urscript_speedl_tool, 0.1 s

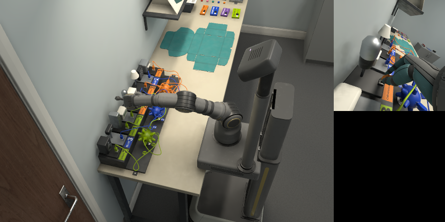R -262 1365 1213, -22 95 22, 49 -8 87, 1, tips 10 29 106, 13 49 107, 5 37 55. Base. Camera 1491, -5 77 64, 100 7 0

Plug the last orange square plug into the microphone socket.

speedl(in_tool([-0.006, -0.002, 0.012, 0.00, 0.00, 0.00]), a=5)
rq_move(255)
set_thumb([0.000, 0.000, 0.000])
set_index([0.000, 0.000, 0.000])
set_middle([0.000, 0.000, 0.000])
set_base([0.000, 0.000, 0.00])
